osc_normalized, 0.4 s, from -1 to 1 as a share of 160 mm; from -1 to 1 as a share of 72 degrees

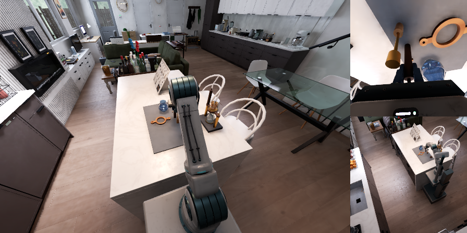R 726 -122 105, 42 -10 -90, 22 97 -1, 21. Base. Head -19 42. Camera 3 123 713, 70 -24 -67, -32 -95 0

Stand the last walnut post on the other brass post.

[-0.122, -0.139, 0.326, 0.000, 0.002, -0.039, 1.00, 0.000, 0.000, 0.000, 0.000, 0.000]
